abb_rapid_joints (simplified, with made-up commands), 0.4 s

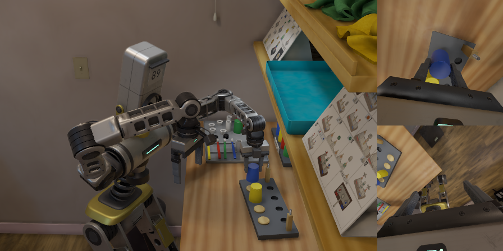R joints 153 33 -119 91 -40 101 -131, 367 -167 1230, 0 0 -100, 0 -100 0, 110. L joints 94 76 -90 117 -88 93 -10, 370 334 957, 1 0 -100, 78 63 0, 47. Torso joints 388. Base. Camera 936 -1092 1932, -47 76 -46, 85 52 -1
T_ROB_R: MoveAbsJ [153.4,33.2,-119.2,91.4,-39.9,101.0,-130.8], v10, fine, tool0;
T_ROB_R: g_MoveTo 110.0;
T_ROB_L: MoveAbsJ [93.8,76.5,-89.7,117.3,-87.5,93.0,-10.2], v10, fine, tool0;
T_ROB_L: g_MoveTo 47.1;
Set_torso [388.4];
Set_base [0.0,0.0,0.0];

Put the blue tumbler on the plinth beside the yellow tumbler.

T_ROB_L: MoveAbsJ [90.5,74.7,-91.1,117.5,-90.3,89.0,-8.2], v80, fine, tool0;
T_ROB_L: g_MoveTo 46.2;
